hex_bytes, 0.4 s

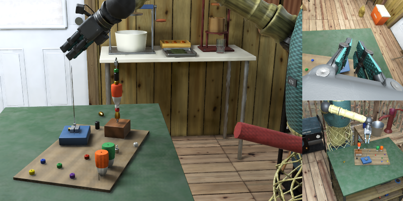R -254 221 1229, -72 64 27, 35 -1 94, 16. Camera 531, 0 30 95, 100 0 0

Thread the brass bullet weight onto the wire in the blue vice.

7A39BC90AA836D559DDB6
